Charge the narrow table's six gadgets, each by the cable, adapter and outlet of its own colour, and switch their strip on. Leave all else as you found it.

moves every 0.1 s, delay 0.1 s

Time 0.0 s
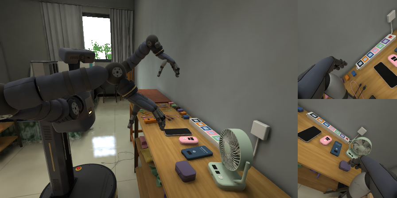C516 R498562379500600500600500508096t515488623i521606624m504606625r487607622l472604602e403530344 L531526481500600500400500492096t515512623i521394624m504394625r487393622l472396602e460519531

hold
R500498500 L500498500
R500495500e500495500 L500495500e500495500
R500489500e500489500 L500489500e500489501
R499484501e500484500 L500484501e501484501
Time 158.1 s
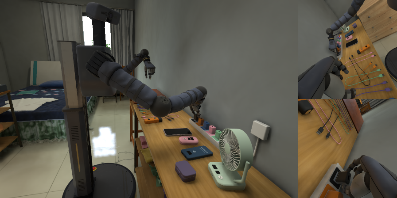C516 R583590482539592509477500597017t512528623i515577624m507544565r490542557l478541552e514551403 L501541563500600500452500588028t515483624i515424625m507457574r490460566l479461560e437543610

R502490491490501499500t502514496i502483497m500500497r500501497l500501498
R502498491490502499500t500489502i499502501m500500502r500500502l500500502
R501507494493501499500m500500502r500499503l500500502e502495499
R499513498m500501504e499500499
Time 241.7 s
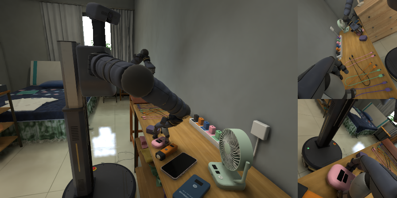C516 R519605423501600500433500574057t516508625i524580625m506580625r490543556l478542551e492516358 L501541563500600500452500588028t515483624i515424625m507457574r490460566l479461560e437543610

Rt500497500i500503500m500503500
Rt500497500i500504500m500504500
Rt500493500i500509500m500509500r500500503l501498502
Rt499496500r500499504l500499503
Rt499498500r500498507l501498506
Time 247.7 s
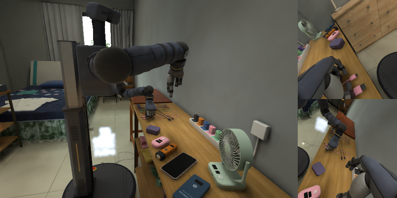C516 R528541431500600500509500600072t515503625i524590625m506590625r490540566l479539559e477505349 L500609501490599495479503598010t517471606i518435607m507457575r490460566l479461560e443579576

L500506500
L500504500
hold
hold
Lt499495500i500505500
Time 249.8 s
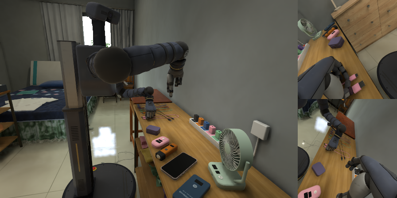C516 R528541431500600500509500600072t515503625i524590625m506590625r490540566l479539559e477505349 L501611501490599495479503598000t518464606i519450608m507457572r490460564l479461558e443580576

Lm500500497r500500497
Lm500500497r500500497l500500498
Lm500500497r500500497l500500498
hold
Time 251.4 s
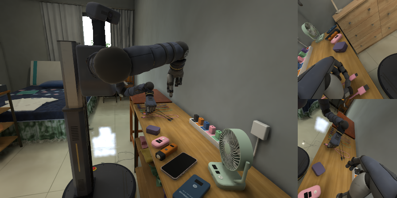C516 R528541431500600500509500600072t515503625i524590625m506590625r490540566l479539559e477505349 L501601501490599495479503598000t518464606i519450608m507455563r490458556l478458551e446578577

Rt505503501i500503500m500501500
Rt531521499i501516497m500511501r500499505l500500501
Rt553546487i502529491m500531497r498509534l500499514
Rt551569468i502541479m499545490r494551554l493520540
Rt520577454i502533480m498546481r493595533l481561539
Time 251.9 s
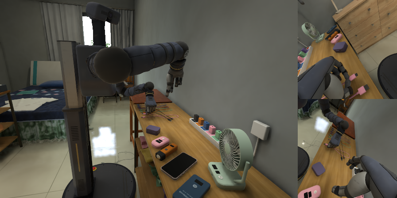C516 R528541431500600500509500600065t556530621i525611620m506610625r490541586l479538567e477505349 L501601501490599495479503598000t518464606i519450608m507455563r490458556l478458551e446578577

Rt490562460i501521485m498533480r494596498l480582512
Rt481536476i501509492l484563490
Rt492510493i499500500m500505495l495526486
Rt496495505i493478517m499479515r500496503
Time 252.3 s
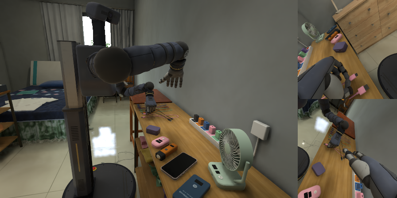C516 R528541431500600500509500600028t560602575i527639602m504651604r482642601l459617591e477505349 L501601501490599495479503598000t518464606i519450608m507455563r490458556l478458551e446578577

Rt494479513i490445527m499431519r502451521l503479512
Rt482466513i493422521m501400487r506409502l512440508
Rt471456503i498429506m503417459r507409464l518426482
Rt470460494i500458497m503459455r505445451l515443462
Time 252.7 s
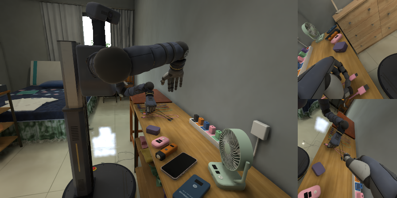C516 R528541431500600500509500600000t552585587i517591628m503584623r485595620l463595602e477505349 L501601501490599495479503598000t518464606i519450608m507455563r490458556l478458551e446578577

Rt479473495i500484497l510478463
Rt490487496m500498493l504496483
Rt496498497i500496499m500500495r500500494l501499494
R505508501500499500500t498499499i500498499r500500495l500500496 L505500493500498500500
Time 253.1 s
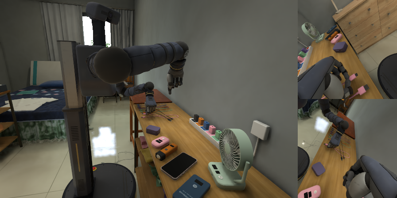C516 R528541431500600500509500600000t523545583i517549625m506543578r490540571l478538563e477505349 L501601501490599495479503598000t518464606i519450608m507455563r490458556l478458551e446578577

R514521502500497500500t499499498 L515500482500495500500
R523533502500495500500t499499499 L525500472500493500500e521507471
R528541503500494500500i500499500 L531499465501492500500
R530544503500494500500i500500501e526500514 L532499461500491500500
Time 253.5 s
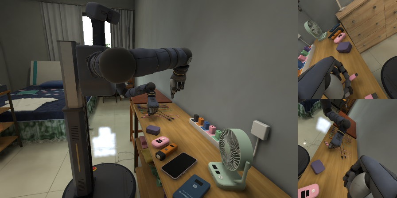C516 R534549432500600500505500600000t522544581i517548624m506544575r490540566l478539560e481506351 L506601494490599494473503596000t518464606i519450608m507455563r490458556l478458551e451580570

R529544504500494500500 L532499460500490499500e528497469
R529543504500494499500 L530500460500490499500e529492473
R529545504500494499500 L529500459500490499500e527492470
R530545504500494500500 L529500458500490499500e522494464
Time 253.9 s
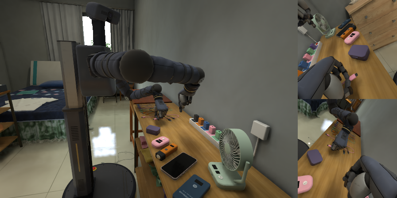C516 R548570434500600500495500600000t521544581i517547624m506544575r490540566l478539560e496508360 L522601475491599493458502591000t518464606i519450608m507455563r490458556l478458551e466578553

R530544504500494500500 L528499457500490499500
R529544504500494499500 L525499456500490500500e521489464
R529544504500494499500 L523499456500490500500e527480472
R527540503500494499500 L521499455500490499500e530474477
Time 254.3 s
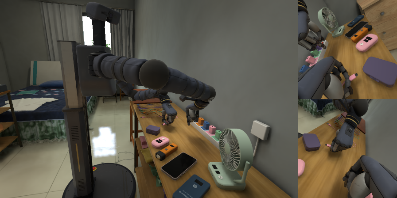C516 R561590436499600500486500599000t521544581i517547624m506544575r490540566l478539560e508517373 L533601457491599493445501584000t518464606i519450608m507455563r490458556l478458551e477573538

R522532503500495499500 L517500454499491499500e528471476
R514521502500497499500 L509504461499492499500e521476480
R506509501 L501511476e511486489
L496517489500498500500e505494498
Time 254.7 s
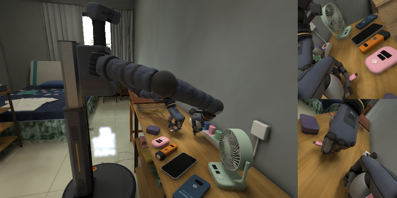C516 R569602437500600500480499598000t521544581i517547624m506544575r490540566l478539560e513522380 L539602440493599492436502577000t518464606i519450608m507455563r490458556l478458551e485564530

L496517496e504496502
R500499500 L497512498e503497503
Le501499502
hold
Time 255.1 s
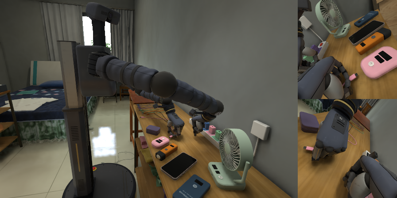C516 R569602437500600500480500598000t521544581i517547624m506544575r490540566l478539560e513523381 L538608437493599492435502576000t518464606i519450608m507455563r490458556l478458551e487561530

L500500500
hold
hold
hold
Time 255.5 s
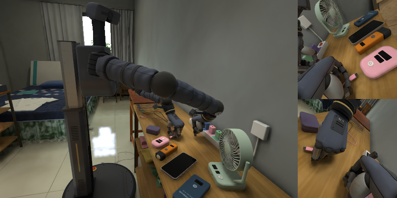C516 R569602437500600500480500598000t521544581i517547624m506544575r490540566l478539560e513523381 L538608437493599492435502576000t518464606i519450608m507455563r490458556l478458551e487562530

L499499500e502497503
L498498500e504495504
L498497500e504494505
L498497500e504494504
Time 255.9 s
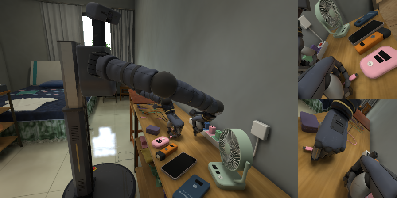C516 R569602437500600500480500598000t521544581i517547624m506544575r490540566l478539560e513523381 L538608437493599492435502576000t518464606i519450608m507455563r490458556l478458551e488560531

L499498500e503496503
hold
hold
hold
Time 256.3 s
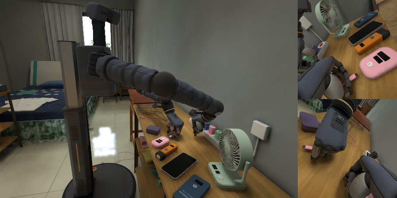C516 R569602437500600500480500598000t521544581i517547624m506544575r490540566l478539560e513523381 L537608437493599492435502576000t518464606i519450608m507455563r490458556l478458551e489559532

hold
hold
hold
hold
